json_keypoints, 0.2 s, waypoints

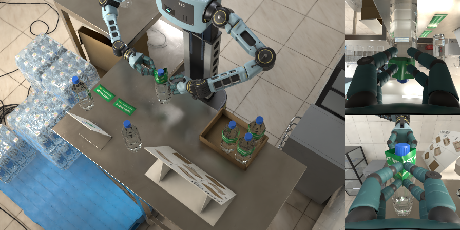R 376 25 227, 0 100 -9, 100 0 0, 0, tips 18 -6 132, 19 9 133, -19 8 132, -19 -8 132. L 375 151 217, -1 -82 -57, 100 -1 -1, 15, tips 19 16 131, 19 -16 131, -19 -16 131, -19 16 131. Base. Camera 1164 836 1840, -35 -31 -88, -59 80 -5
{"right": {"points": [375.8, -94.7, 237.5, 366.3, 24.8, 226.9, 386.3, 24.8, 226.9], "thumb": [18.4, -6.5, 131.7], "index": [18.6, 9.2, 132.5], "middle": [-18.6, 7.5, 132.4], "ring": [-18.6, -8.2, 132.0]}, "left": {"points": [377.1, 250.1, 284.8, 393.1, 151.1, 216.6, 357.7, 151.6, 216.8], "thumb": [18.5, 15.7, 131.0], "index": [18.6, -15.9, 131.2], "middle": [-18.6, -15.8, 131.3], "ring": [-18.6, 15.8, 131.0]}, "base": [0.0, 0.0, 0.000]}

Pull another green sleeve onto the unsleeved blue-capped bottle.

{"right": {"points": [375.8, -94.7, 237.5, 357.6, 24.9, 226.9, 394.9, 24.8, 226.9], "thumb": [18.4, -17.5, 130.8], "index": [18.6, 17.2, 130.5], "middle": [-18.6, 17.5, 130.3], "ring": [-18.6, -17.2, 131.0]}, "left": {"points": [377.1, 250.1, 284.8, 393.2, 151.1, 216.6, 357.6, 151.6, 216.8], "thumb": [18.5, 15.8, 131.0], "index": [18.6, -16.0, 131.1], "middle": [-18.6, -16.2, 131.4], "ring": [-18.6, 15.9, 130.9]}, "base": [-0.1, 0.0, 0.000]}
